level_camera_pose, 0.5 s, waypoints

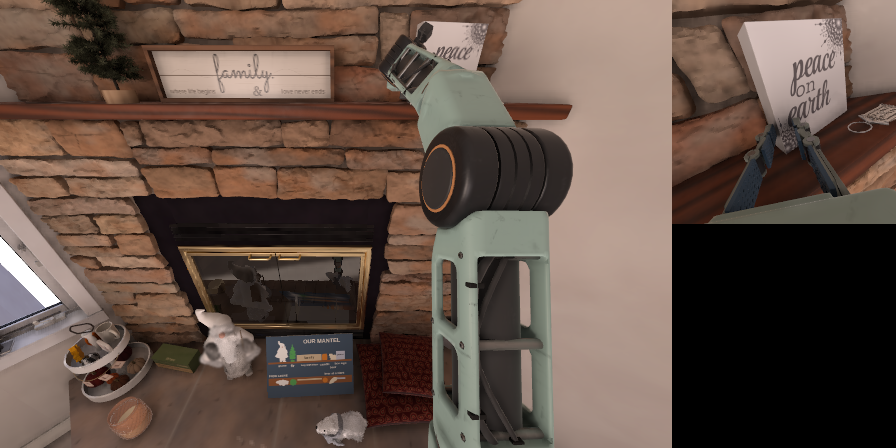R 240 -13 788, 41 11 91, 91 -1 -41, 30. Base. Head 0 31. Camera 1292, 0 51 86, 100 0 0
R560497447541511591591499459030 B500500500 E500500

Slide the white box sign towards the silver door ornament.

R573496447545510589589499455030
